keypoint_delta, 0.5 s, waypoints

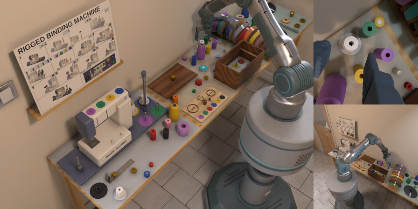R 304 1246 1680, 14 93 33, 99 -12 -8, 55. Base. Camera 1341, 0 74 68, 100 0 0

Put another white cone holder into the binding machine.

R490548516523499505506501480
